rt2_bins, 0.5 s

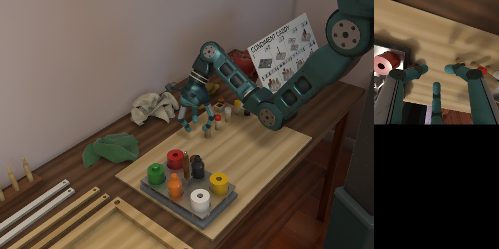R 458 225 116, -1 0 -100, 21 -98 -1, 42, tips 0 -29 153, 25 14 152, -26 15 152. Base. Camera -532 614 887, 76 -28 -59, -37 -93 -5

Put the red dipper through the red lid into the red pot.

0 176 55 114 128 128 122 184 128 128 128 128 128 128 128 128 128 128 128 128
